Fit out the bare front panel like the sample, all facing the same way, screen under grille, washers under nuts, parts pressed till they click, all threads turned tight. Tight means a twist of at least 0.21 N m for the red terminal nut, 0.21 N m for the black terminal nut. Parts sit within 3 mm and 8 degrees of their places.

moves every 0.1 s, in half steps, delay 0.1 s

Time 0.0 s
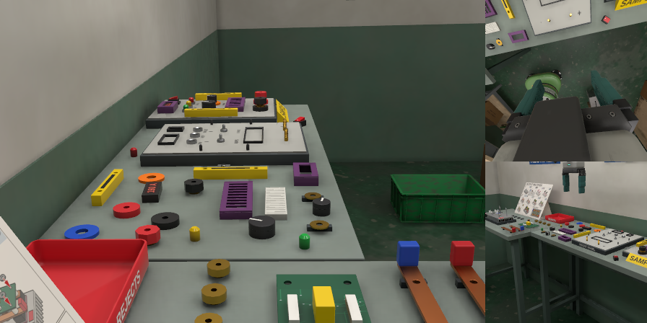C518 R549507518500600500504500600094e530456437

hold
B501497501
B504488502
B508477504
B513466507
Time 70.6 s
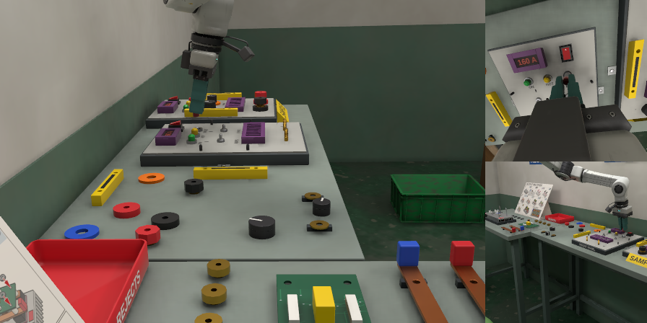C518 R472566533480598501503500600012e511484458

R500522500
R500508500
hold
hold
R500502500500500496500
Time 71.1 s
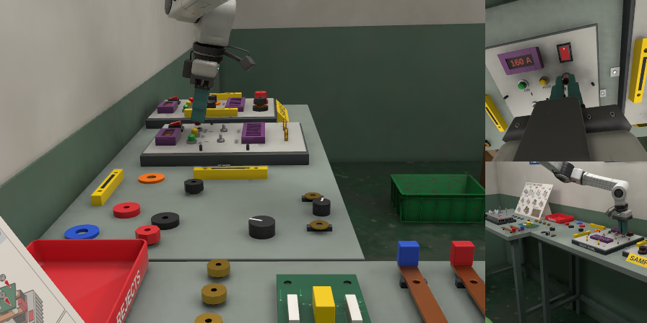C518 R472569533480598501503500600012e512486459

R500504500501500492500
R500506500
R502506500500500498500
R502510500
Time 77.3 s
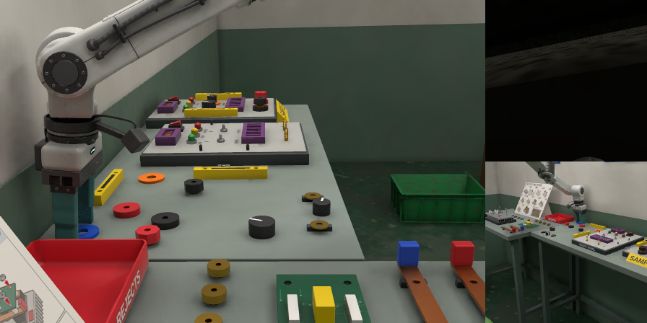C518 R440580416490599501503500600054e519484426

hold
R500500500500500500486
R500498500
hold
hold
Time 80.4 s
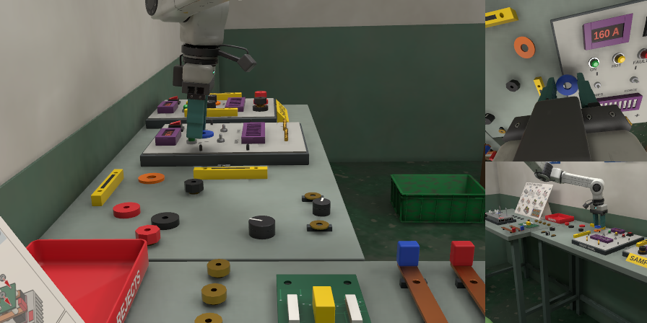C518 R478566498489599500503500600042e520486427

R535500575
R519500543
R509506517
R504510506
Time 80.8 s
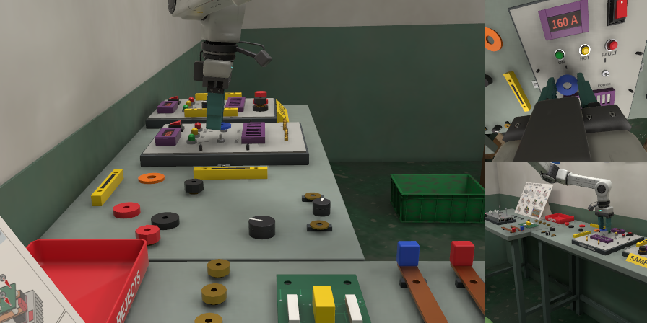C518 R483567509489599500503500600042e518488434

R500508500
R498504500
hold
hold
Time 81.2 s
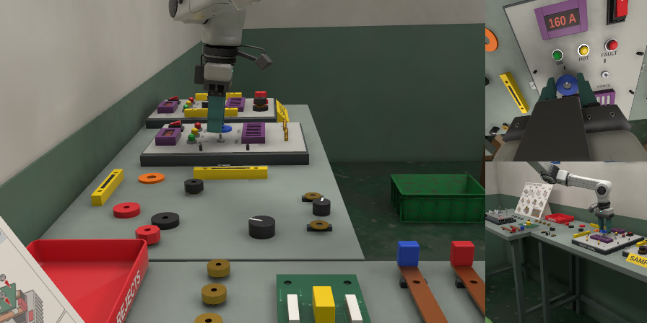C518 R483568510489599500503500600042e518489435

hold
R500504498
R500510498
R500512500
R502512500
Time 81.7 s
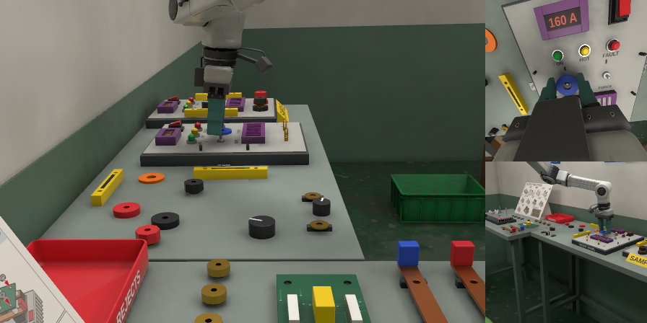C518 R483570509489599500503500600042e519490435

R502518500
R500522500
R500516502
R500510500
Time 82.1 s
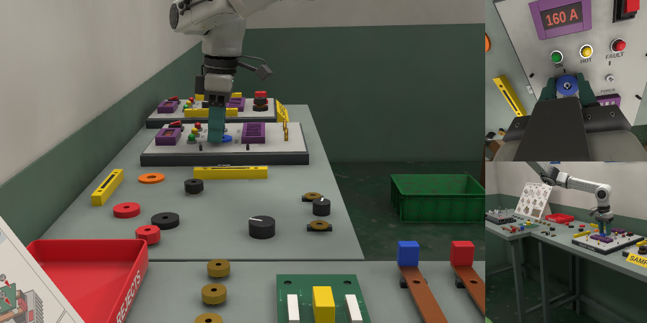C518 R483574509490599500503500600042e520491436

hold
hold
R500500500
hold
hold
hold
R500500500500500500510
R500500500500500500507
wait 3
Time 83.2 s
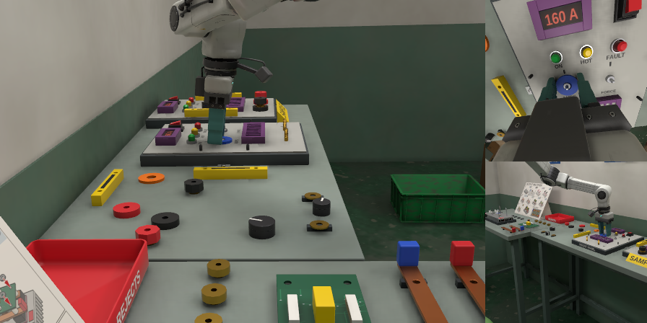C518 R483574509490599500503500600047e520492436

hold
R500496500
R502488498
R503478486
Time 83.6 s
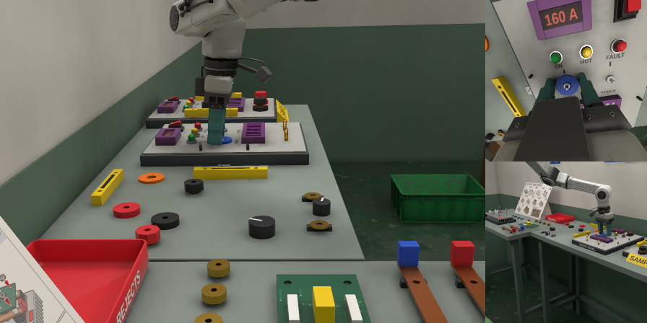C518 R483572509490599501503500600049e520491436

R509466461
R515464429500500498494
R523476397498500496500e535482406
R529492376498500494500e549480395
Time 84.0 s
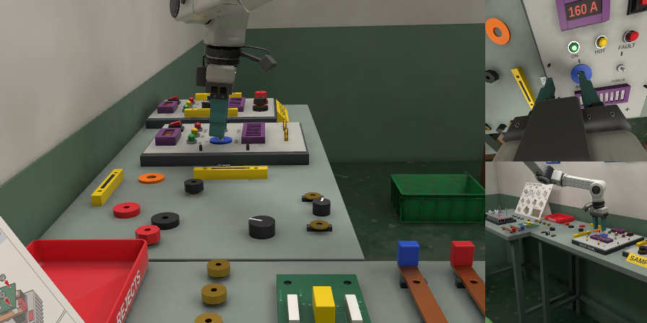C518 R487566492491600500503500600049e524488422

R530498366500500494500e562480392
R532500364500500494500e569478397
R532500364e573476407
R530500364498500496500e576472413
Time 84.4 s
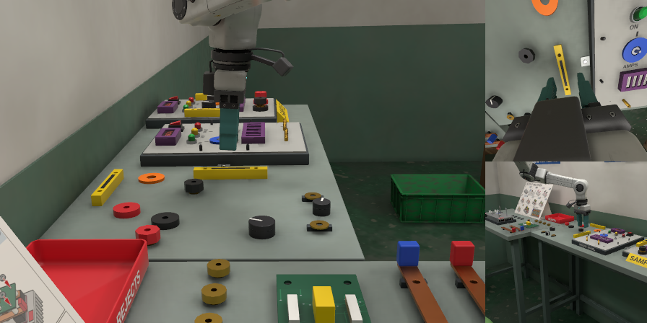C518 R493566463494600500503500600043e539484399

R530500364498500494500e578470423
R532500364498500494500e579466431
R532500364500500494500e581466438
R529502368e576470449
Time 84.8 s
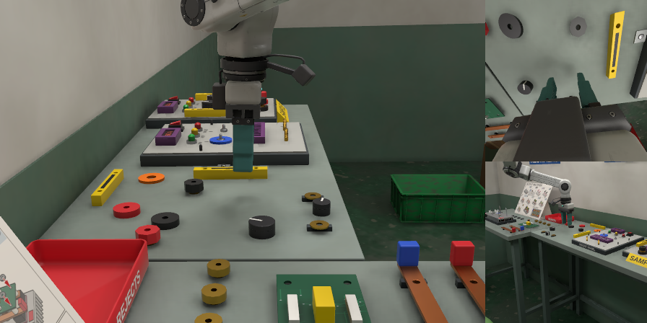C518 R500567434498600500503500600043e556477384

R527510378500500496500e567478463
R523518399498500496500e550488477
R514526437e529502492
R506526468e512508499
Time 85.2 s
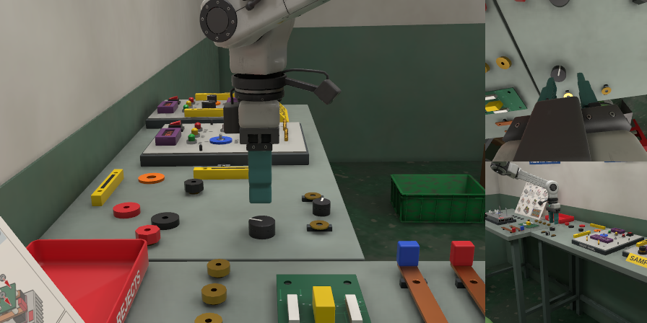C518 R504570416500600500503500600043e568474379

R503516488
R500506498
hold
hold
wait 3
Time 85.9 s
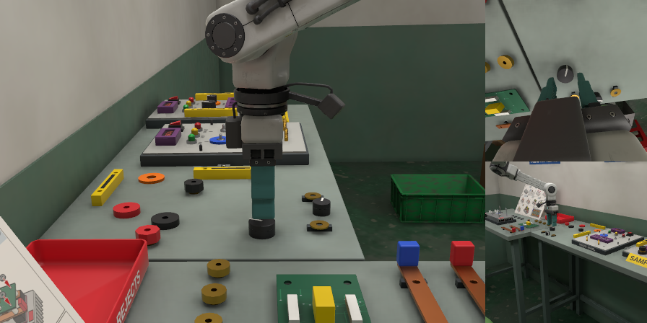C518 R504572415500600500503500600043e568475379

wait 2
R498512500
R496526498
R498532500
R500526500
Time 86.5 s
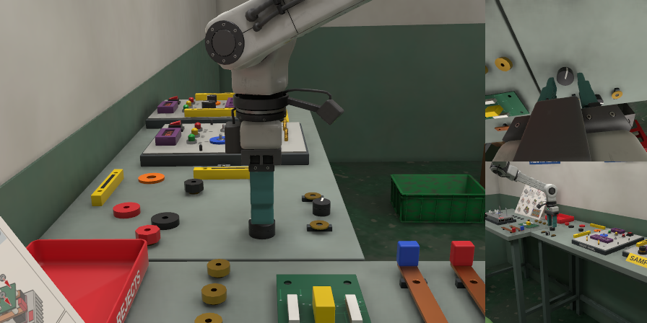C518 R504576415500600500503500600043e567478380

R500516500
R500508498
hold
hold
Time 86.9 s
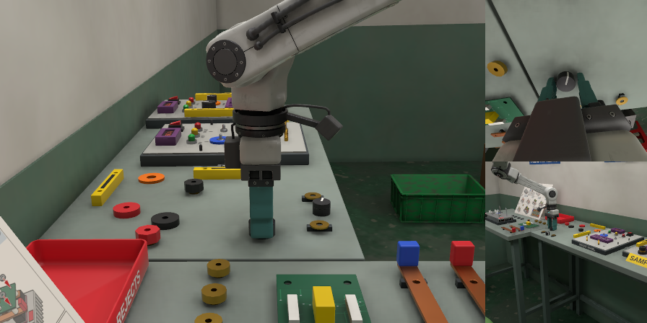C518 R504579415500600500503500600043e567479381

R500500500500500500460
R500500500500500500460
R500500500500500500460
hold
R500498500500500500462
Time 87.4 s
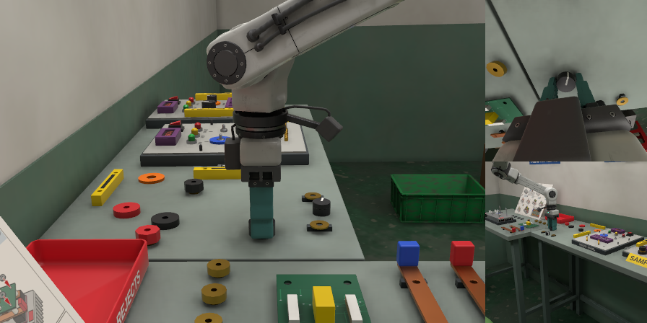C518 R504579415500600500503500600034e567479381

hold
hold
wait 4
R499490510500498500500
R496476526500496500500
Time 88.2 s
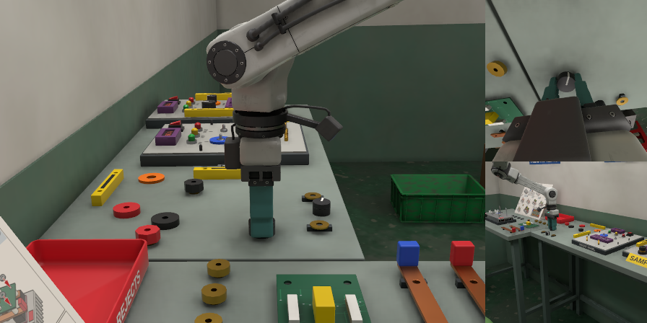C518 R504578416500600500502500600034e567479381

R488450557500494500500
R482434589500490500500e455482509
R480442613500486498500e436492522
R479460623500486498500e429510537
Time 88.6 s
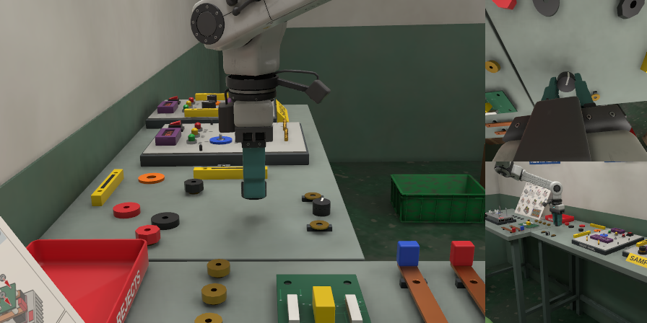C518 R500567432500600500495500600034e559477383

R477480629500486500500e426526553
R475494629500484500500e425532563
R477500627500484500500e427534571
R475500627500486502500e428532577
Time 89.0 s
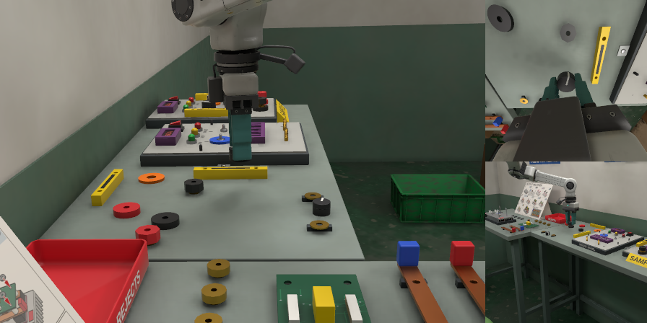C518 R494565463500600500483501598034e542483396

R475500627500486502500e432530585
R477500627500486500500e435526592
R477498627502484500500e439522598
R477500625502484500500e445518600
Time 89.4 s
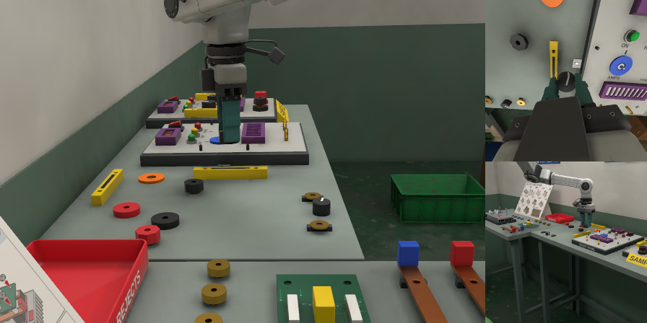C518 R490565486501600500473501596034e528488416

R478500619500486502500e453512599
R481498603500488502500e461506592
R487500571
R493502538502496502500
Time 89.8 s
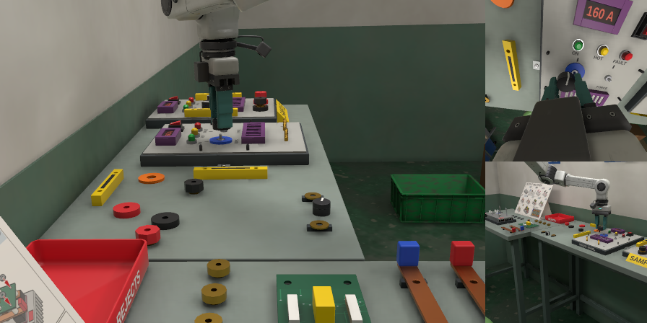C518 R486565508501600499465501594034e519490434

R495506514
R498510502
R500508498
hold
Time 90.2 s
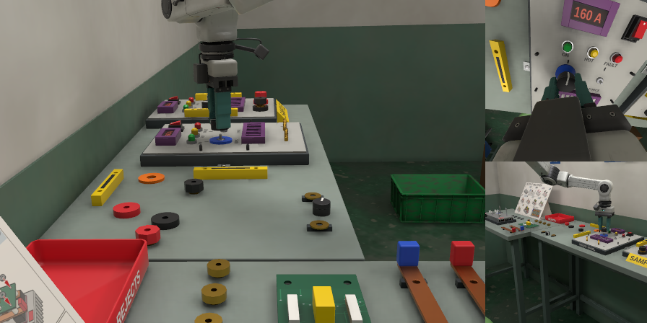C518 R485567510500600500464500593034e520491436

hold
R500500500
hold
R500504500
R502508500500500498500
R502512500
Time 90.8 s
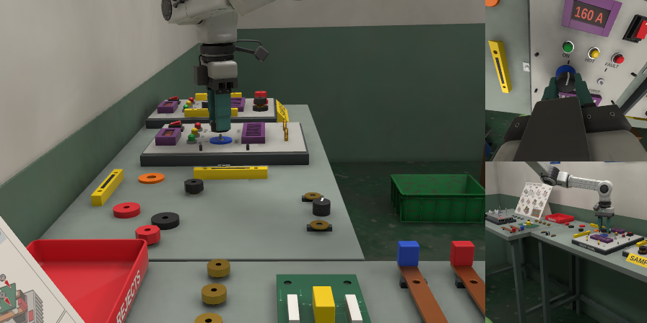C518 R485568510500600500464500593034e520492436

R500512500
R500512500
R500510500
R500510500
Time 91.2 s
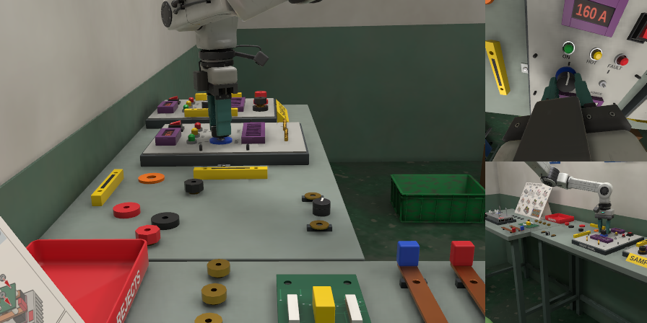C518 R485570509501600500464500593034e520493437

R500510500
R502510500
R502512500
R502518500
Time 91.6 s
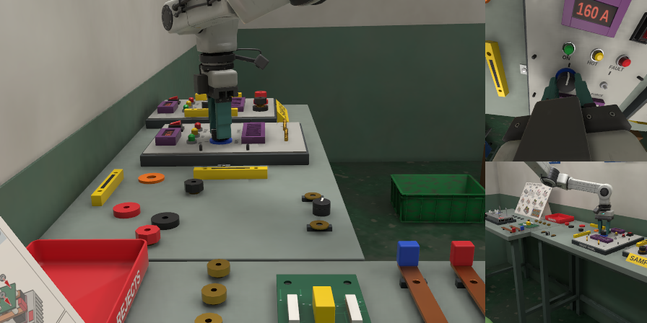C518 R485571509500600500464500593034e521493437

R502522498
R504526500
R504530500
R504532500
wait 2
R502516500500500500509e498502502
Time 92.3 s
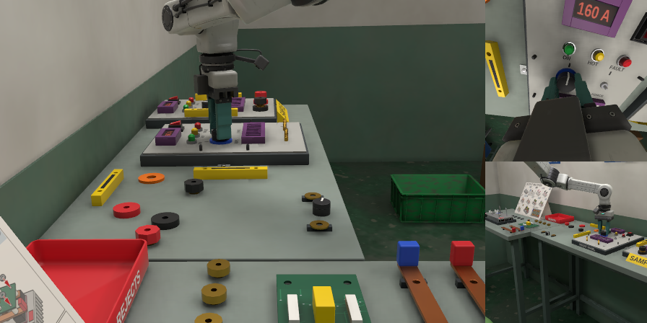C518 R485572509500600500464500593034e521493437

R500504500500500500510
R500500502500500500507
R500500502
hold
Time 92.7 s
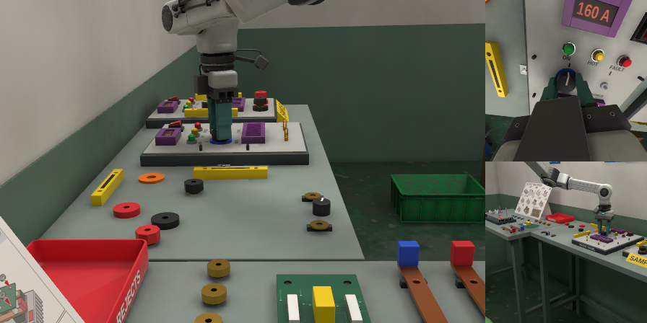C518 R485572510500600500464500593044e520493437

hold
R500488500
R498476498
R493456489500502500500
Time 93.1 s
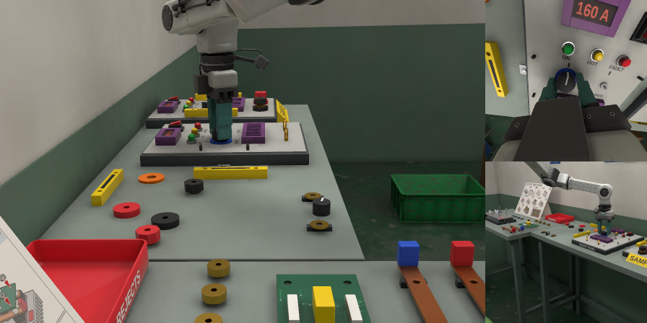C518 R485569509500600500464500593041e520492437

R484446477500506500513
R461456449500516500500
R438478419500526500500e495464456
R419498398500530500500
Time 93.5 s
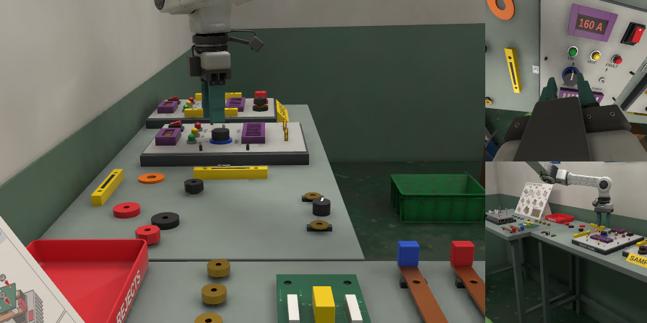C518 R477561499500600500475500597041e519486429

R414512390500532500500
R417532392500532500500
R427546405500530500500
R450548434500520500500
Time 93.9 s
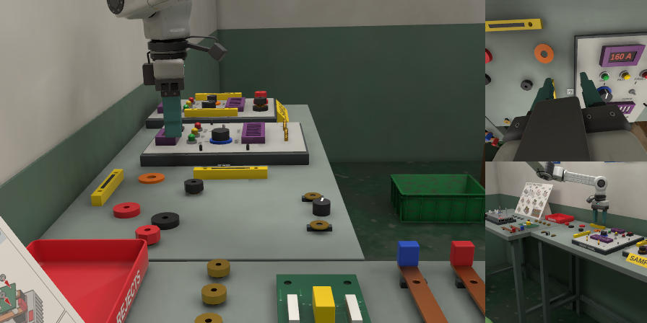C518 R460567476501600500497500600054e520484425

R474540466500512500500
R491524487
R496510498
hold
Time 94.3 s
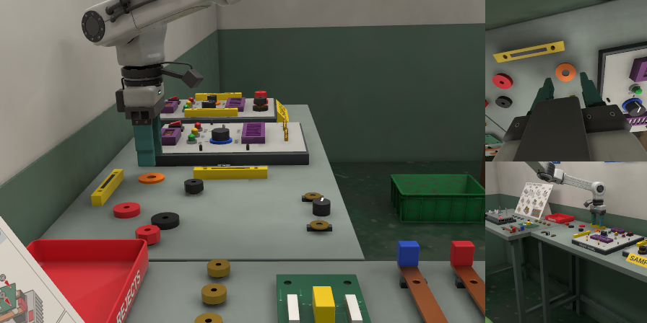C518 R456572472501600500503500600054e520486427

hold
hold
R500514502e498500506
R498530502e497506516
